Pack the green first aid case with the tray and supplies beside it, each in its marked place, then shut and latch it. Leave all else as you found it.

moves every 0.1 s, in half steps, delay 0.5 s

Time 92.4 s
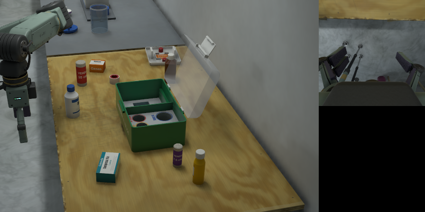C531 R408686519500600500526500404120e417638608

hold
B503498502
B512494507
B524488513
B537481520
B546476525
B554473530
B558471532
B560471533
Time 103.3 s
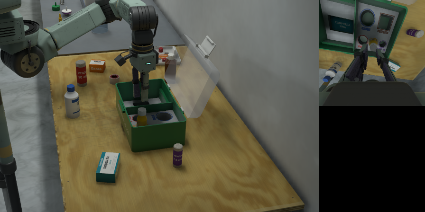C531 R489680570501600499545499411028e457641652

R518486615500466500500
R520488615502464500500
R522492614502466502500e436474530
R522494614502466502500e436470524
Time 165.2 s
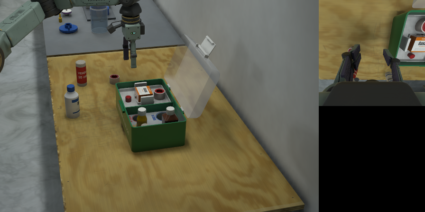C531 R473691645501600500525500403062e390648677

R487534514
R499518504
hold
R500500500
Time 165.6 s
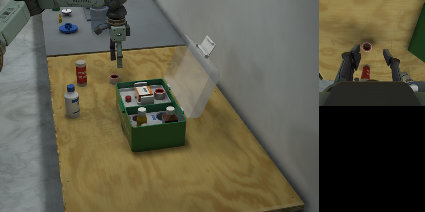C531 R461701660500600500525500403062e374652683

hold
hold
R500500500
hold
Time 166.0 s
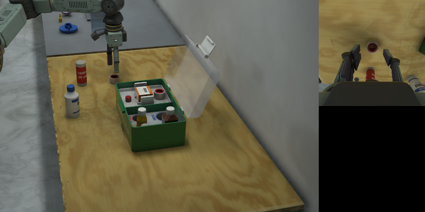C531 R459705662500600500525500403062e372654684

hold
R498516498
R497534495
R496544497
R498544498500500500486
R498534500
R500524498
R500512500
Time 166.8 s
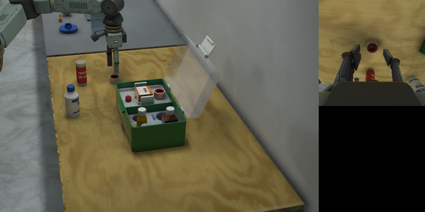C531 R459708661500600500525500403062e372655684

hold
R500500500
R500500500500500500489
hold
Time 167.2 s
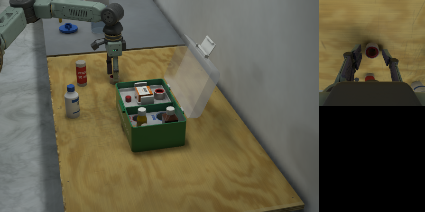C531 R459716661500600500525501403049e372659685

R500500500
hold
hold
hold
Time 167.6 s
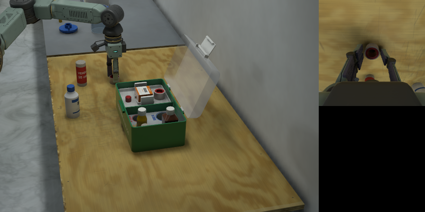C531 R459716661500600500525500403047e372659685

R501478496
R504452489
R510432467
R516428444
R519430426
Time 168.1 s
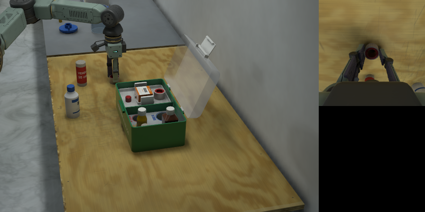C531 R459716661500600500525500403039e372659685

R523432417
R526440413
R526446411
R526454411498500500500
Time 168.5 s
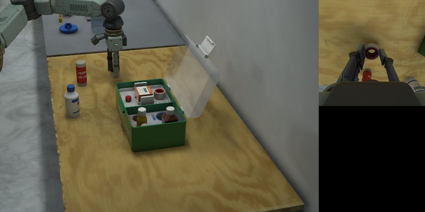C531 R460705655500600500525500403039e375653683

R527460405
R528472399
R528484399
R529500397
